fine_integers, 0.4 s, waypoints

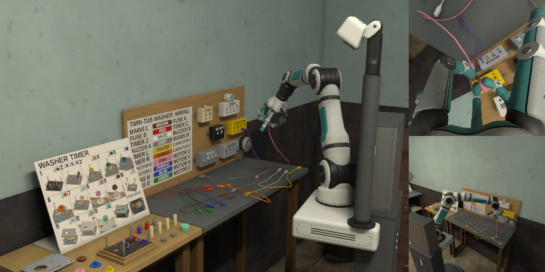R 500 -484 235, 49 -8 -87, 86 -14 50, 19, tips 0 -17 132, 112 -36 130, 11 14 133, -11 14 133, -113 -37 129. Base. Camera -268 1811 721, 42 -88 -22, -90 -43 0
49981,-48386,23459,20616,17512,4669,1890,0,-1706,13218,11193,-3620,13010,1061,1417,13281,-1056,1408,13275,-11256,-3663,12892,0,0,0

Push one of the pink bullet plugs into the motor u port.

49980,-48279,23554,20613,17513,4671,1701,0,-1714,13303,11363,-3678,12832,-1337,1116,11792,1144,1112,11991,-11202,-3677,12946,21,-7,1
